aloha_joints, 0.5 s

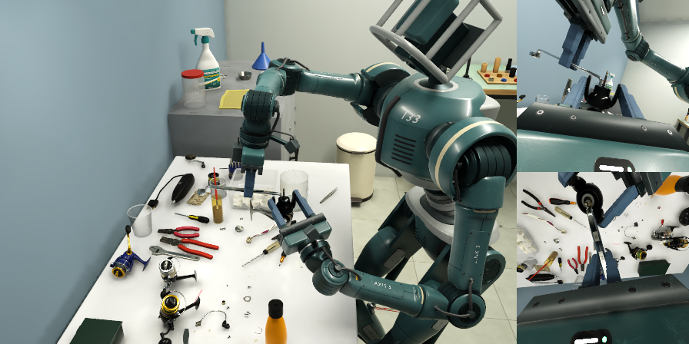R joints 105 1 -90 68 -84 95 -98, 506 49 1037, 13 -3 -99, 25 97 0, 12. L joints 6 18 -9 108 -53 56 -76, 427 71 1008, 23 -87 43, -97 -21 9, 56. Torso joints 353. Base. Camera 691 967 1609, -19 -85 -49, -97 23 -2
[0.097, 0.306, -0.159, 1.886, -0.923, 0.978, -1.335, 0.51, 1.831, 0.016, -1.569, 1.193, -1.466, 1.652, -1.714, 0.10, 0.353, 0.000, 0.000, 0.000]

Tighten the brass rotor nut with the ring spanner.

[0.096, 0.306, -0.158, 1.888, -0.920, 0.980, -1.335, 0.42, 1.803, 0.018, -1.558, 1.145, -1.426, 1.674, -1.713, 0.00, 0.353, 0.000, 0.000, 0.000]
